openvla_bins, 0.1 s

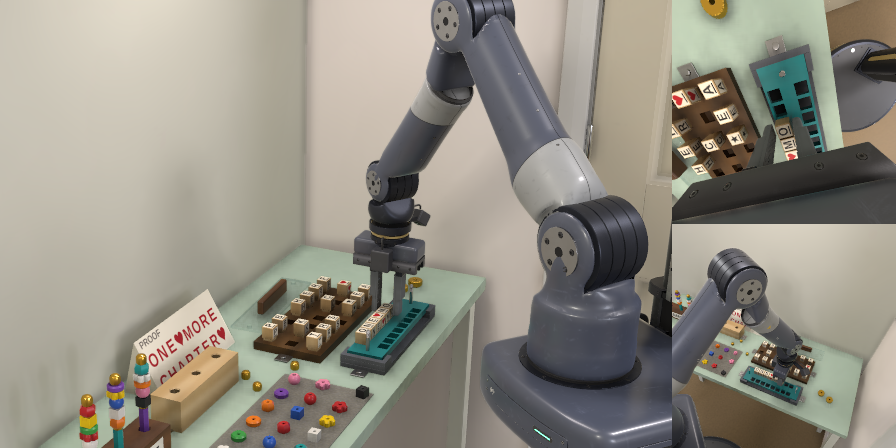R 86 137 1895, -2 94 35, 92 16 -37, 27. Base. Camera 836, 2 -94 -35

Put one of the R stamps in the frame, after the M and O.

125 122 123 128 128 128 62 128 128 128
